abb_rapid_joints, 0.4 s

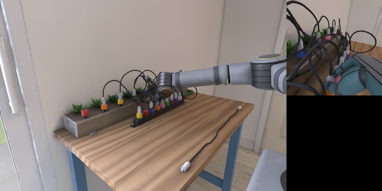R joints 63 88 78 82 -141 68 140, 635 -261 76, 63 -4 -78, 0 -100 5, 0, tips 15 32 103, 13 51 105, 5 38 52. Torso joints 545. Base. Camera 144 366 354, 65 -70 -30, -73 -68 -1
MoveAbsJ [62.6,87.5,77.5,82.4,-141.2,67.5,139.7], vmax, fine, tool0;
g_MoveTo 0.4;
Set_thumb [14.7,31.6,103.2];
Set_index [13.4,51.3,105.3];
Set_middle [5.0,38.0,52.4];
Set_torso [545.2];
Set_base [0.0,0.0,0.0];

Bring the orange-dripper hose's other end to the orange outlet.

MoveAbsJ [61.7,88.5,76.6,81.8,-141.7,67.2,140.5], vmax, fine, tool0;
g_MoveTo 0.0;
Set_thumb [17.6,61.5,86.3];
Set_index [20.4,17.3,85.2];
Set_base [0.0,0.1,0.0];
